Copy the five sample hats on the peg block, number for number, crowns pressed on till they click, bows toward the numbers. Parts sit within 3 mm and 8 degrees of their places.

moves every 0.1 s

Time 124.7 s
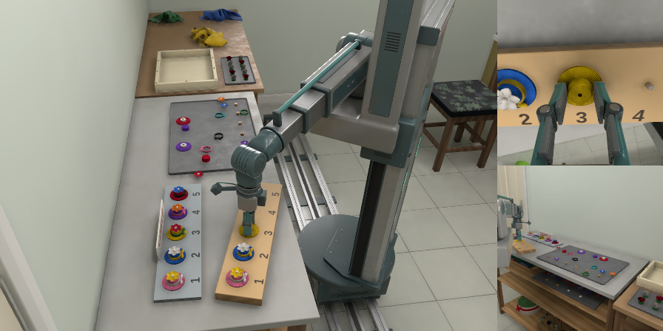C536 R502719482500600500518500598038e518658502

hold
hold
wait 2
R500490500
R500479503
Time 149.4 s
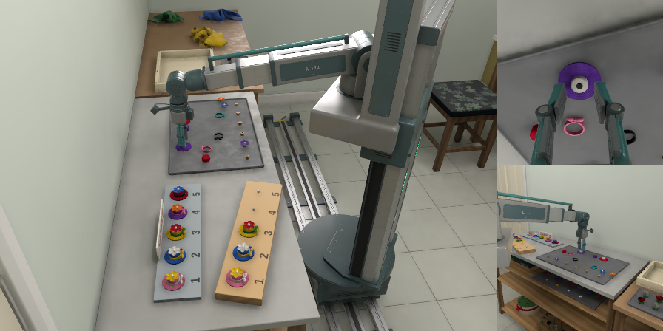C536 R441722600500600500509500600035e466661601

R500511500
hold
hold
hold
R500500500500500500465
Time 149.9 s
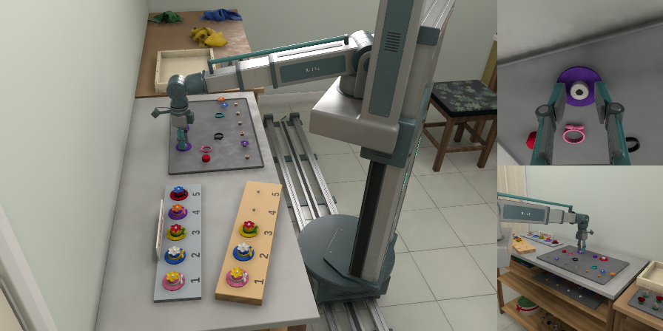C536 R441724600500600500509500600035e466663601

hold
hold
hold
hold
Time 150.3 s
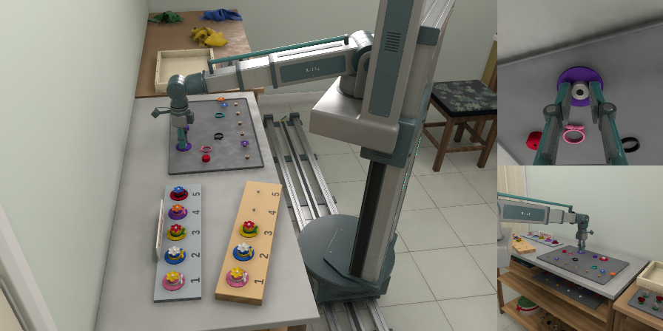C536 R441724600500600500509500600022e466663601

hold
hold
hold
R500489500
R501478499
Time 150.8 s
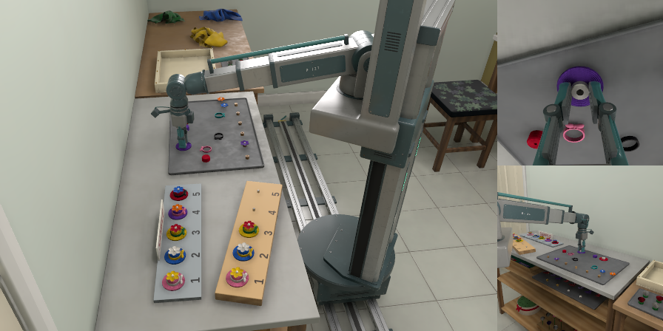C536 R441723600500600500509500600022e466663601

R504465493
R510460485500501500500
R518460472
R527465461500501500500
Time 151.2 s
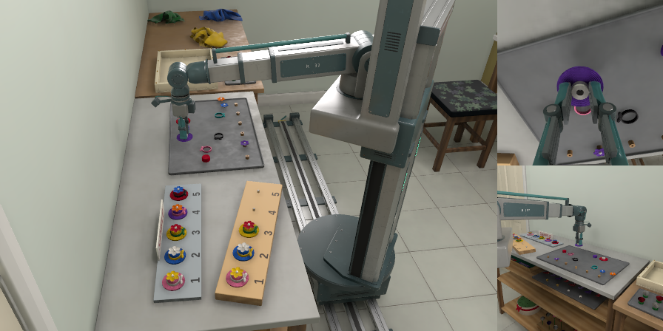C536 R445709594500600500510500599022e469652597

R533476452500502500500
R536485448
R537493446
R538497445499501499500
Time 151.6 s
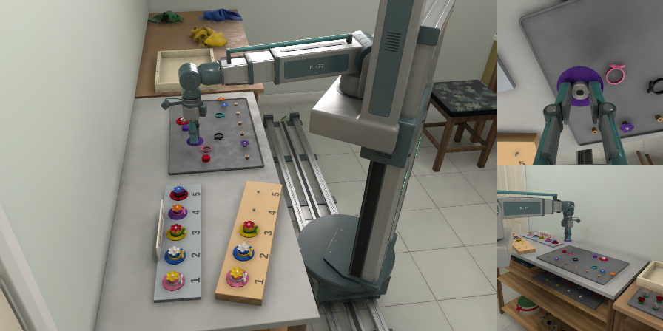C536 R457704576500600501512499599022e480646582

R538499444499502499500
R538500444
R538500445
R538500445500501500500
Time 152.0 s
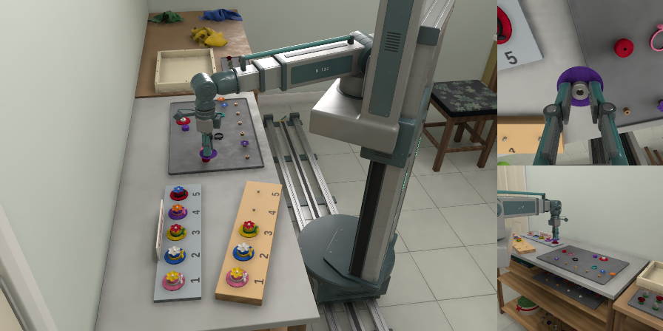C536 R470704556500600500514500599022e492646567

R538500445499502500500
R537500445
R537500445499502500500
R537500445
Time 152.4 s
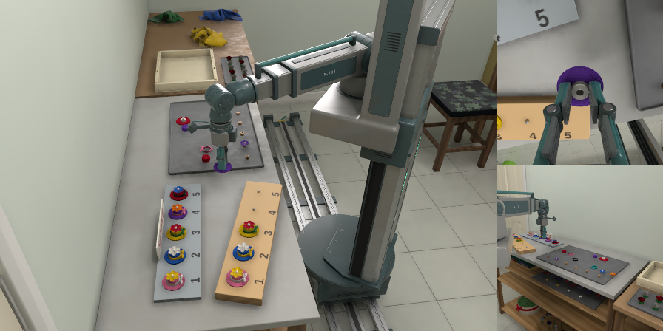C536 R483704537500600500516500599022e503646551

R538500444
R538500445499501499500
R536500447499502499500
R533500452
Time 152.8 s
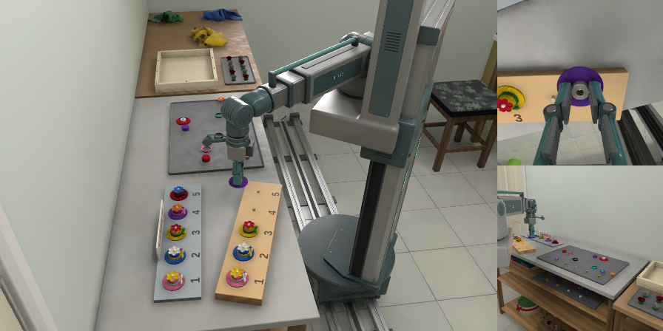C536 R496704518500600500518500598022e514646535

R527500460
R521500469
R512500481
hold
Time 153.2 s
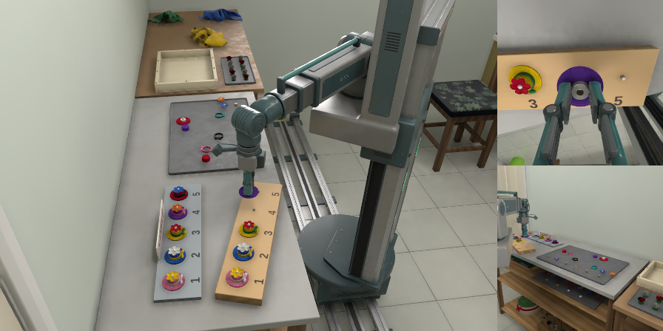C536 R502704508500600500518500598022e520646526

R501500498500500500500
hold
hold
R504508496
R508516493
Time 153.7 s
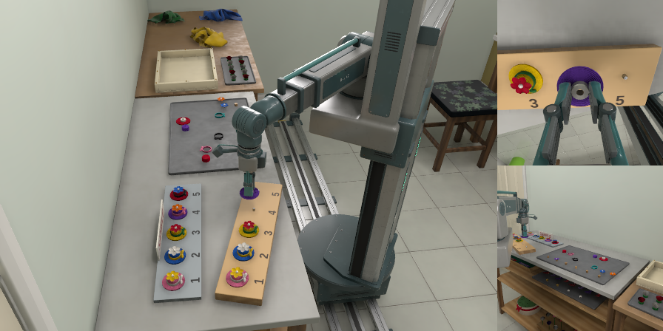C536 R503705507500600500518500598022e520646525

R511522491
R509523492
R506522495
R502520498
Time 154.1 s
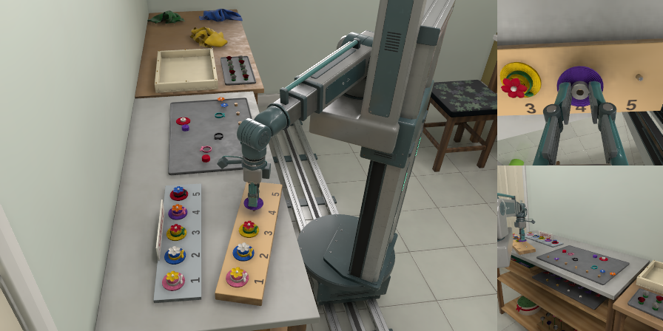C536 R506713504500600500518500598022e523652522

R501516500
R500512500
R500510500
R500509500
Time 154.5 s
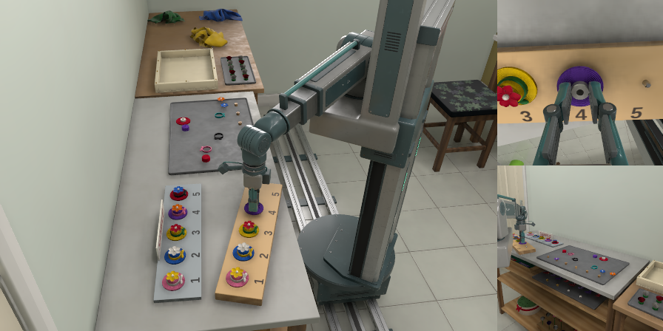C536 R506717504500600500518500598022e523656522

R500507500
R500505500
R500503500
hold
hold
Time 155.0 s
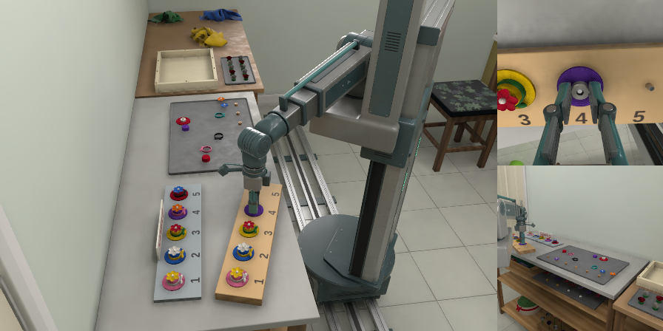C536 R506719504500600500518500598022e523658522

R500501500500500500510
hold
hold
hold
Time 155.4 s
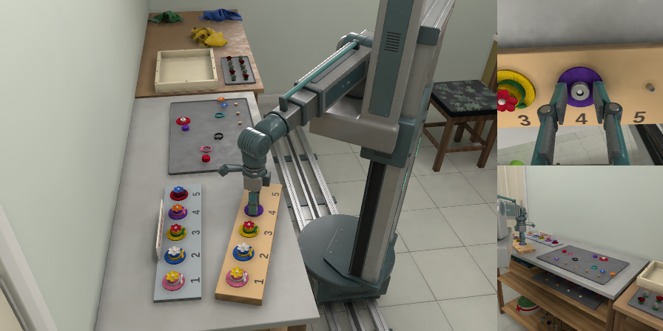C536 R506719504500600500518500598032e523658522

hold
hold
R500489500
R499479503
R493472514500501500500
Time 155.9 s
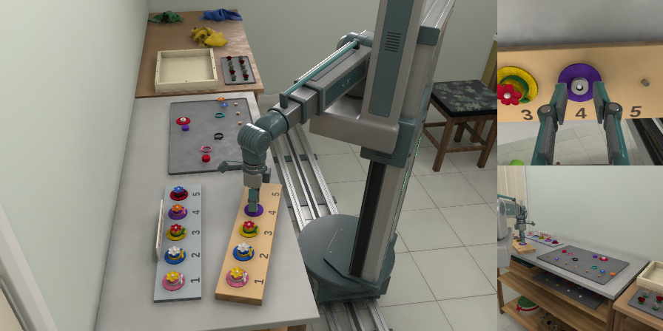C536 R506715505500600500518500598032e523656523

R485473528500503500510
R476479544500504500500
R471486553500505500500
R468493559501506500500
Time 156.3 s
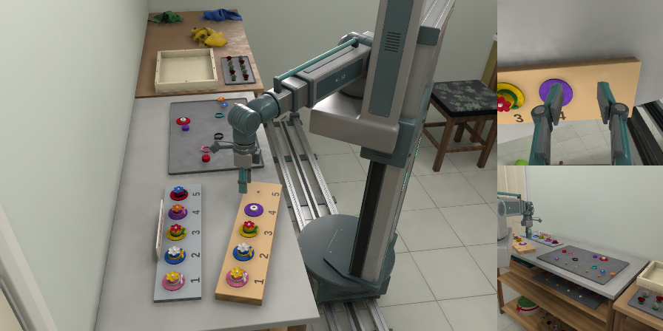C536 R498708520500600499523501597042e518649534

R467497561501506500500
R467499561501506500500
R467500561500506500500
R467500561500506501500
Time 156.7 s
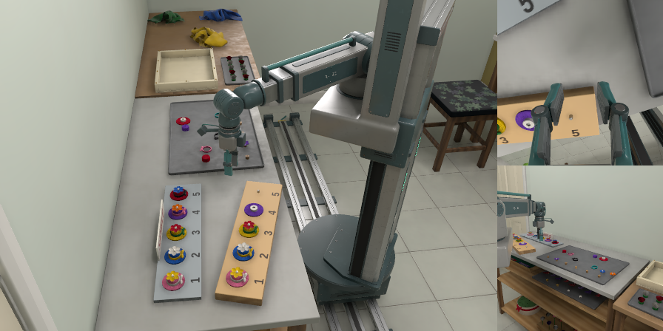C536 R487707541501600499530501595042e509648551

R467500561501506501500
R467500561501506501500
R467500561501507500500
R467500561501507500500
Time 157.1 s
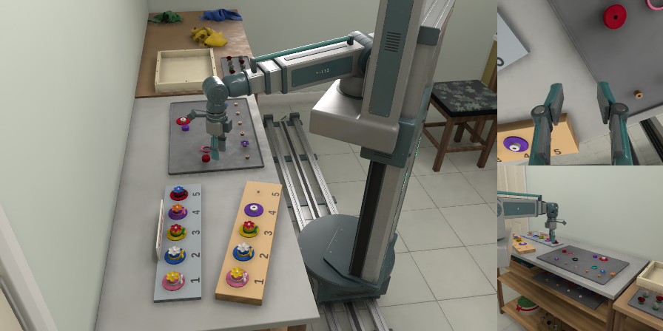C536 R476707562500600499537501593042e500648569

R467500561501506500500
R467500561501506501500
R467500561501506501500
R467501562501506500500
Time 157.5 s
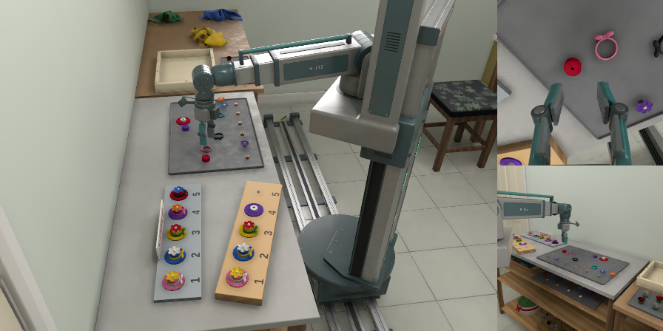C536 R465707584500600499544501590042e491649586

R466501561501506500500
R467505561501506500500
R467508560501506500500
R468513560500507500500
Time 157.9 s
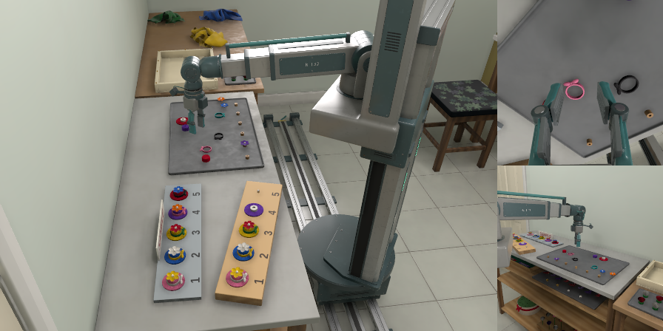C536 R454709605501600500551500586042e480650603

R468515559500506501500
R469515557501506501500
R472513552501505500500
R476509543501504500500
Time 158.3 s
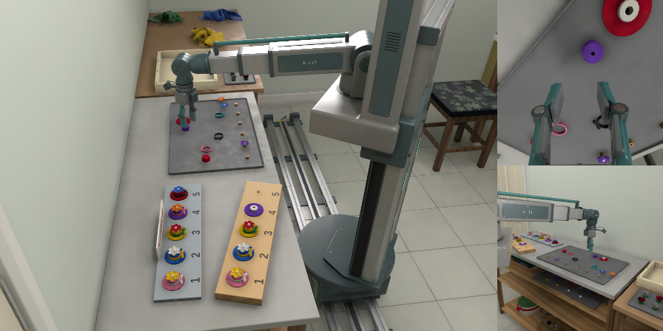C536 R443714625500600499557500582042e469654620

R482505534
R489501521
hold
R499500502
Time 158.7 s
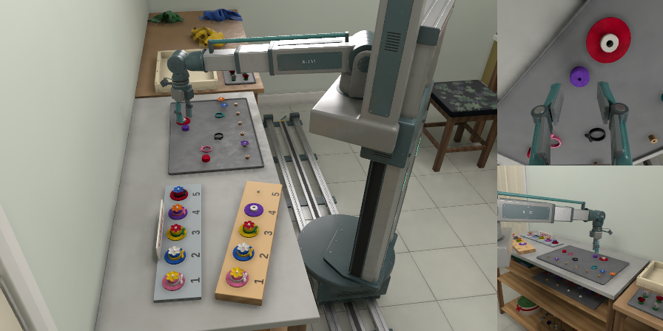C536 R440715632500600500558500582042e464655628

hold
hold
hold
R500510499
R500520499
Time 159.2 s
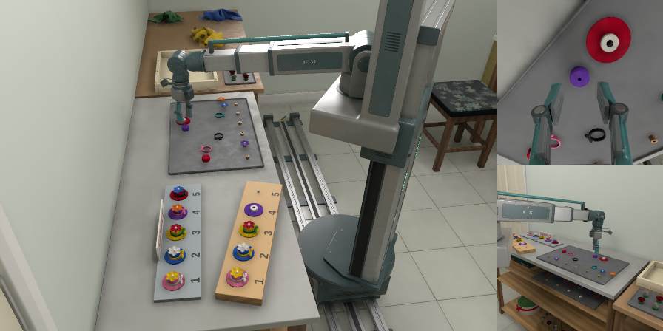C536 R440716632500600500558500582042e464656628

R500526499
R500524500
R500516500
R500510500
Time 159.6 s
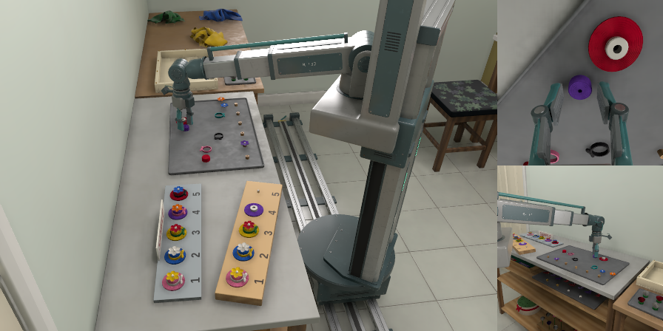C536 R440724632500600500558500582042e464663627

R500505500
hold
hold
R500500500500501500460
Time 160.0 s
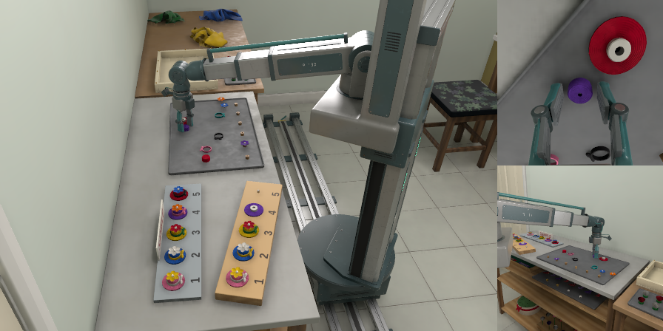C536 R440725632500600500558500582042e464664627

R500500500500501500460
R500500500500500500460
hold
R500500500500500500465
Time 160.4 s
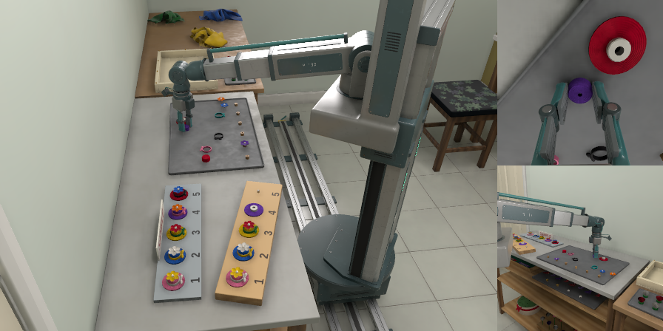C536 R440725632500600500558500582029e464664627

hold
hold
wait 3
R500489500
R501478499
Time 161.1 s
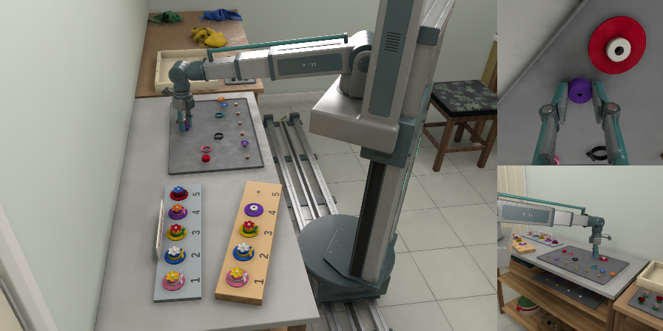C536 R440724632500600500558500581029e464663627

R504466492500499500500
R509462483500498500500
R516463469500496500500
R523469458500495500500
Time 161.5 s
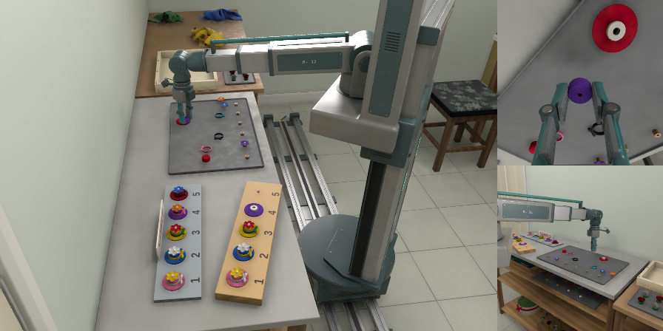C536 R442712627500600500556500583029e467653623

R528479448500494500500
R530487445500494500500
R531494443499494500500
R531498443499494499500
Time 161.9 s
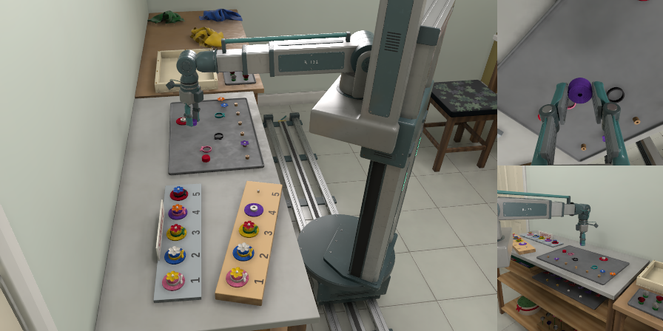C536 R452706608500600501550500586029e477648607

R531500443499494499500
R531500442500495499500
R531500442500495500500
R531500442499494500500
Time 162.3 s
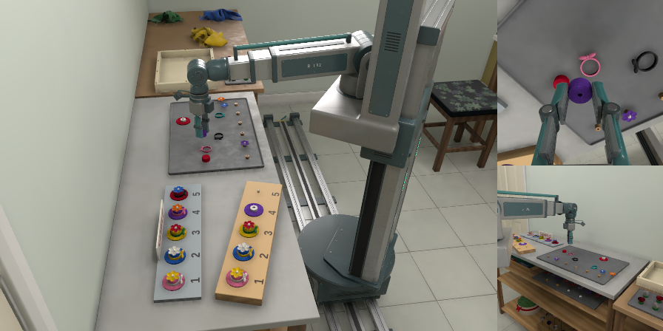C536 R462706588500600501545499590029e487647590

R531500443499494500500
R531500443499494500500
R531500443499494500500
R531500442499494500500
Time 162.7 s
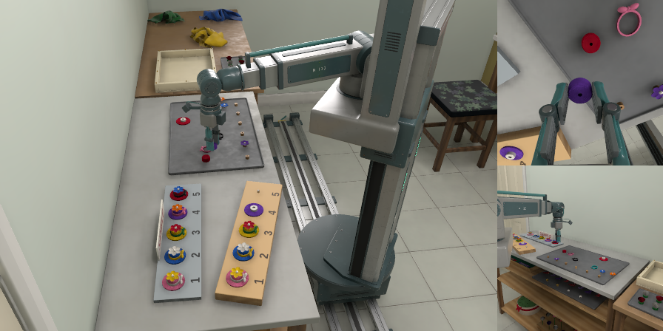C536 R473706568500600501538500593029e497647574

R531500443499494500500
R531500442499495499500
R531500442499495499500
R531500442500494499500
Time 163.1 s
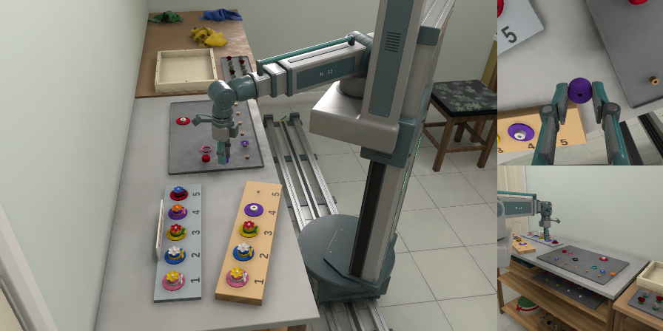C536 R484706547500600500532500595029e506647558

R531500443500494500500
R531500443499494500500
R531500443499494500500
R530500443499494499500
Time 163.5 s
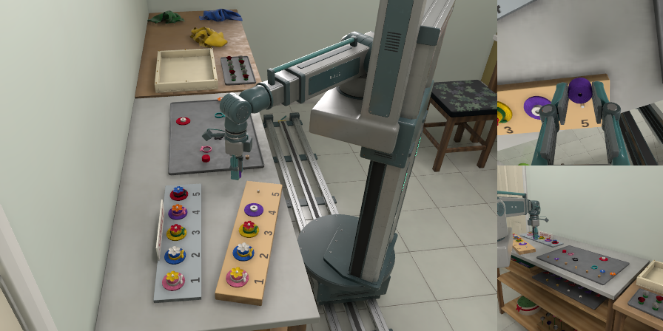C536 R494706527500600500525500597029e515647542

R529500445499495499500
R527500449499496499500
R523500458499497500500
R517500468500498500500
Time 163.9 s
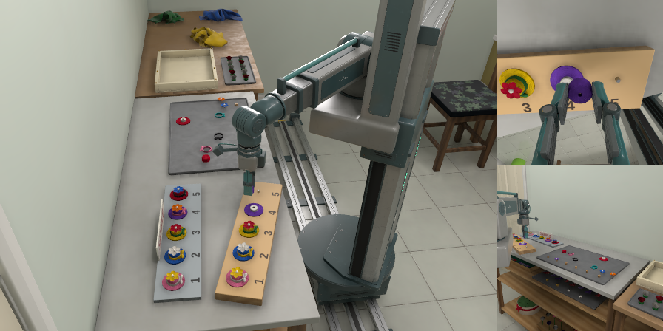C536 R504706509500600500519500598029e521647527

R510500481
hold
R501500498
hold
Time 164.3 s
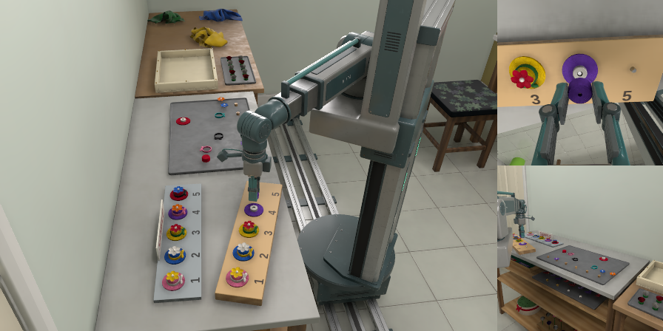C536 R506706504500600500519500598029e523647522

hold
R500511500
R500522500
R500527500
R499523500
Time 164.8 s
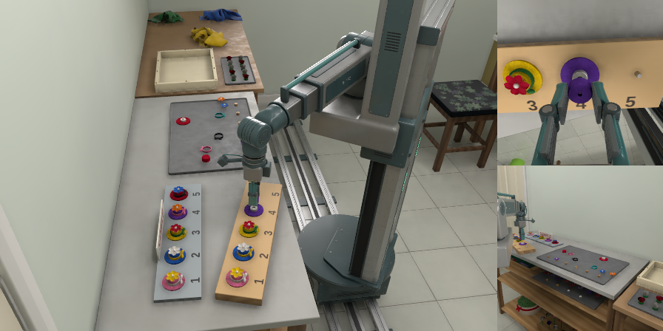C536 R506712504500600500519500598029e523652522

R500517500
R500513500
R500510500
R500509500
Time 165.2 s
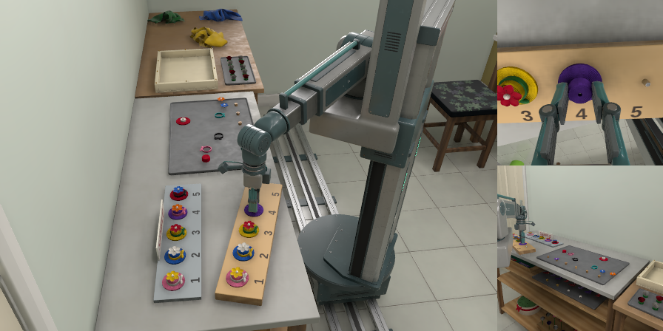C536 R506717504500600500519500598029e523656522

R500509500
R500509500
R500507500
hold
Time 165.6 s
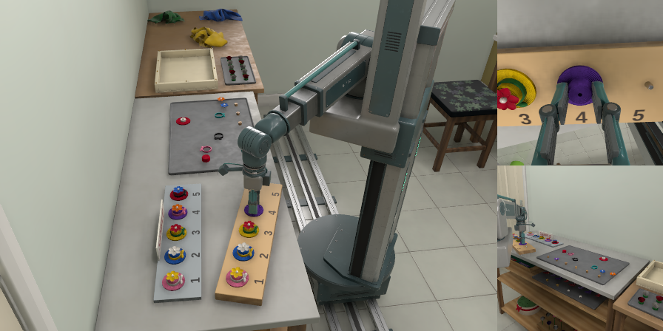C536 R506718504500600500519500598029e523658522

hold
R500502500
R500498500
R500497500
hold
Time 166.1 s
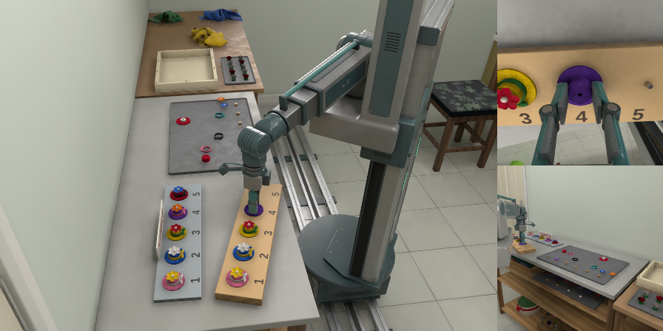C536 R506718504500600500519500598029e523657522

R500498500
hold
hold
R500502500
R500504500500499500510
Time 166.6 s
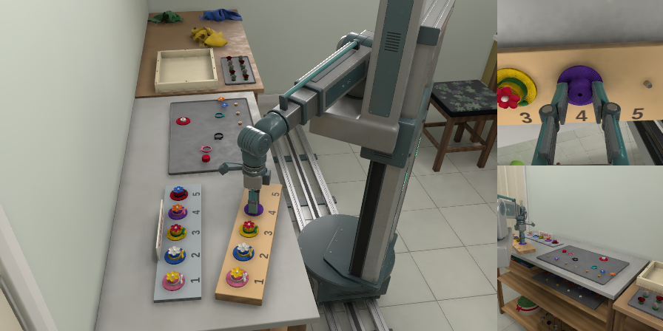C536 R506718504500600500519500598029e523657522

hold
hold
hold
hold
hold
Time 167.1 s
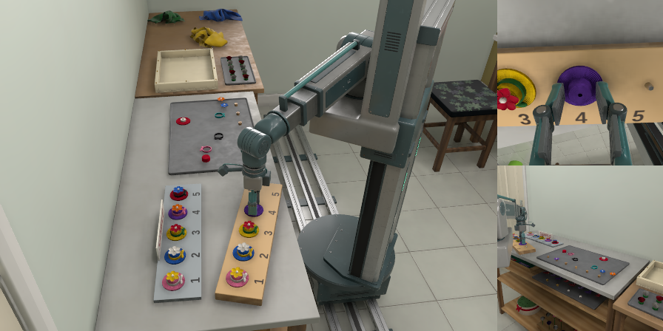C536 R506719504500600500518500598039e523658522

R500489500
R499479502500499500500
R495474511500492500500
R490476522500483500509
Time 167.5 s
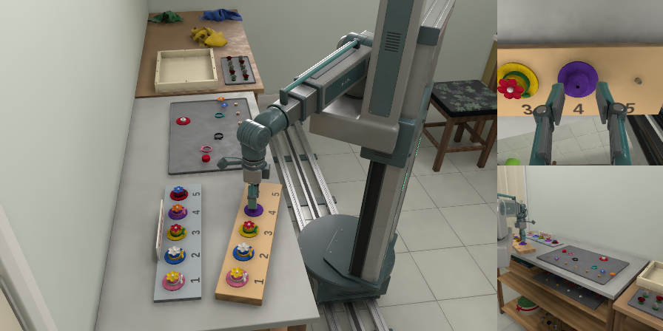C536 R505712506500600500513500599039e523653523

R484483533500470500500
R480487541500460500500
R478493546500454500500
R477495547500451500500
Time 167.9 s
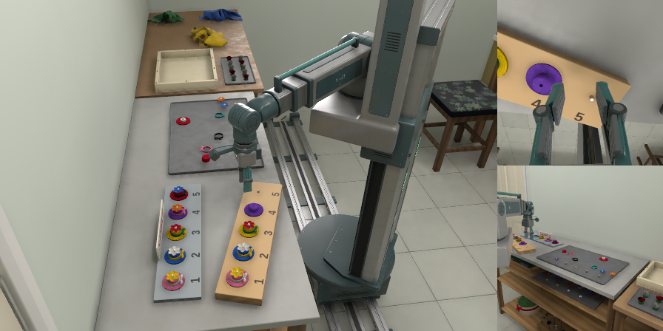C536 R499708520500600500467500594040e518649534

R477498547500451500500
R476499547500450500500
R476500548501451501500
R477500548501450501500
